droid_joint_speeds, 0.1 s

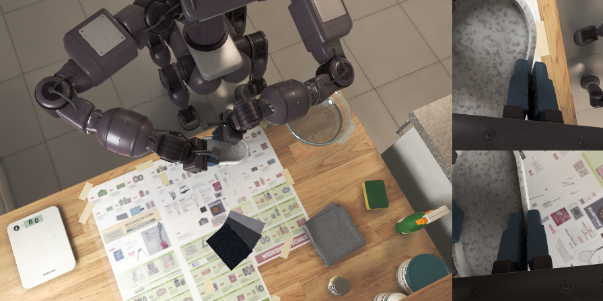R joints 70 91 -42 119 -76 45 -27, 663 -244 138, 25 60 -76, 92 -39 -1, 5. L joints 102 24 -58 96 -99 78 -25, 592 -189 130, -17 -46 -87, -92 39 -2, 5. Torso joints 92. Camera 1030 -385 1361, -29 15 -94, 41 91 2

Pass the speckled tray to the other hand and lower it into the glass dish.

[0.00, 0.00, 0.00, 0.00, 0.00, 0.00, 0.00, 0.65, 0.00, 0.00, 0.00, 0.00, 0.00, 0.00, 0.00, 1.00, 0.000]
